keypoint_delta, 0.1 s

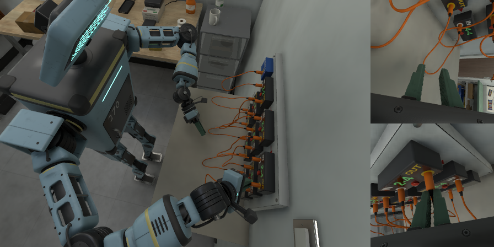R 204 608 105, 70 64 31, -18 58 -79, 6. L 90 790 377, 50 50 -71, -15 -75 -64, 25. Base. Camera 896, 0 88 47, 100 0 0

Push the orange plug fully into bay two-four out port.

R501504501505498489508491499 L506502499500502500500502500 B501500501
